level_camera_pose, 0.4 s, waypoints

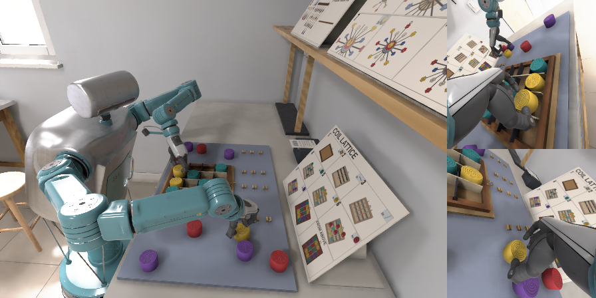R 64 571 502, 0 100 0, 76 0 65, 33, tips 16 14 109, 16 80 110, 6 43 74. L -166 553 777, -1 100 -1, -66 0 75, 25, tips 17 -19 107, 16 -75 108, 6 -45 63. Base. Camera 616, 1 51 86, 100 -1 0
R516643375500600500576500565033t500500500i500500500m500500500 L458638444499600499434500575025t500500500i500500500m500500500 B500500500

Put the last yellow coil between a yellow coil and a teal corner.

R516644375501600500575499566033m500500499 L458643444500600499435501576010t500495499i500504499 B500501500
